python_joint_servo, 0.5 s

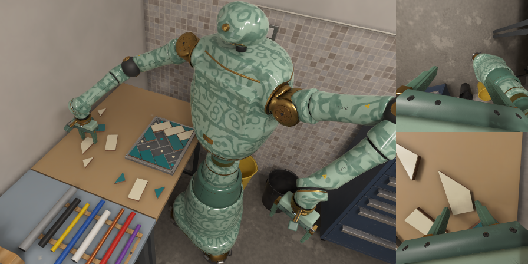R joints 43 53 -54 61 92 -83 1, 456 -493 821, 0 0 -100, 42 -91 0, 59. L joints 1 126 -46 138 93 -37 46, 212 441 997, 0 0 -100, -1 -100 0, 110. Torso joints 407. Base. Camera 771 495 1808, -54 -48 -69, -72 69 8
right.servo_j([0.752, 0.926, -0.944, 1.068, 1.612, -1.453, 0.024])
right.gripper.move(0.059)
left.servo_j([0.025, 2.191, -0.806, 2.401, 1.615, -0.648, 0.799])
left.gripper.move(0.110)
torso.move(0.407)
base.move(0.000, 0.000, 0.000)

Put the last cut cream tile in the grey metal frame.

right.servo_j([0.749, 0.931, -0.941, 1.077, 1.609, -1.446, 0.019])
right.gripper.move(0.039)
base.move(0.000, 0.000, 0.001)
